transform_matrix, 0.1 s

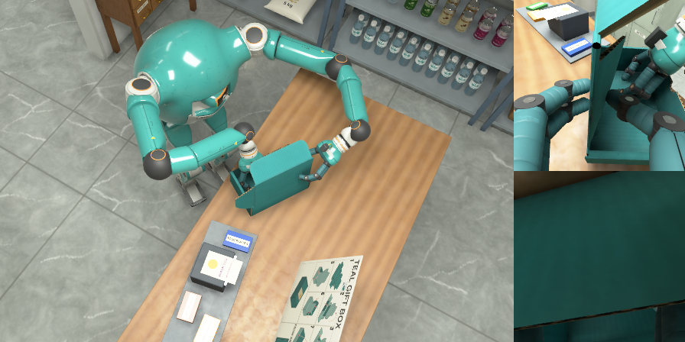R 518 -42 23, 48 -4 -88, 25 97 9, 40, tips 0 -29 145, 12 28 146, -12 28 147. L 598 71 145, -8 -88 -47, -100 10 -1, 14, tips 0 15 143, 12 -15 145, -12 -17 145. Base. Camera 1065 -498 1572, -35 28 -89, 57 82 4
right matrix: -0.843 0.246 0.479 0.518 0.258 0.965 -0.042 -0.042 -0.473 0.088 -0.877 0.023; gripper: 0.040; thumb: 0.000 -0.029 0.145; index: 0.012 0.028 0.146; middle: -0.012 0.028 0.147
left matrix: -0.052 -0.995 -0.084 0.598 -0.467 0.099 -0.879 0.071 0.883 -0.006 -0.470 0.145; gripper: 0.014; thumb: 0.000 0.015 0.143; index: 0.012 -0.015 0.145; middle: -0.012 -0.017 0.145
base: 0.000 0.000 0.000

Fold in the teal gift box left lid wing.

right matrix: -0.846 0.250 0.470 0.519 0.259 0.965 -0.046 -0.043 -0.465 0.083 -0.881 0.013; gripper: 0.043; thumb: 0.000 -0.031 0.147; index: 0.012 0.030 0.148; middle: -0.012 0.027 0.147
left matrix: -0.051 -0.995 -0.086 0.601 -0.467 0.100 -0.879 0.066 0.883 -0.005 -0.470 0.144; gripper: 0.000; thumb: 0.000 0.009 0.142; index: 0.012 -0.012 0.144; middle: -0.012 -0.013 0.144
